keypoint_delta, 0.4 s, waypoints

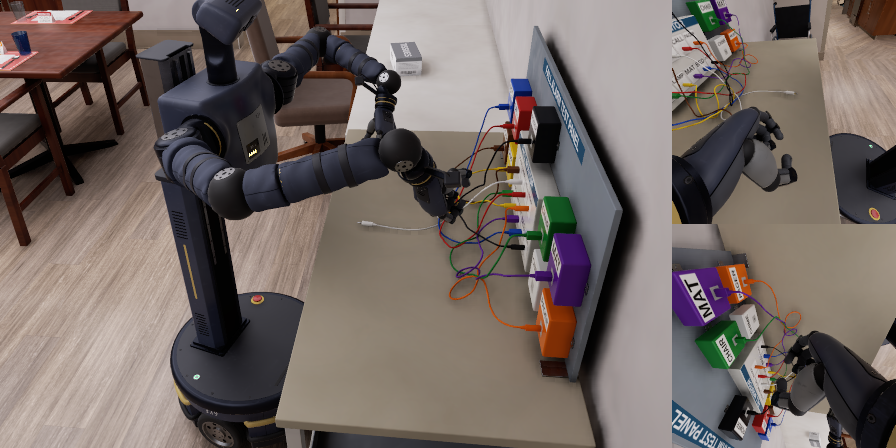R 230 634 1009, 76 22 61, -16 97 -15, 14, tips 17 27 106, 17 67 108, 6 44 75, -10 40 66, -21 39 59. L 57 852 1589, -48 86 -16, -31 0 95, 14, tips 17 -26 107, 17 -68 108, 6 -44 74, -10 -40 66, -21 -39 59. Base. Camera 941, -2 57 82, 100 4 0

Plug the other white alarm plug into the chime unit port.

R499500501502495499500504497t500500500i500500500m500500501r500500499l500500500 L500500501496499502500499494t500500500i500500500m500500500r500500500l500500500 B500500361
